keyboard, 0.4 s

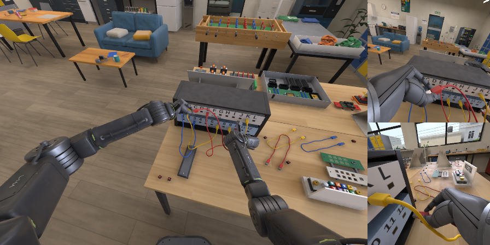R 357 640 457, 25 70 66, 93 0 -36, 3, tips 13 28 105, 14 49 106, 6 37 53, -8 36 47, -18 35 43. L 36 441 460, 76 64 13, 17 0 -98, 3, tips 14 -28 104, 13 -49 105, 5 -38 53, -9 -36 47, -18 -35 43. Base. Head 0 48. Camera 743, 0 75 67, 100 0 0

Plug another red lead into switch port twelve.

R> d3 f6 w8 x3 L> x3
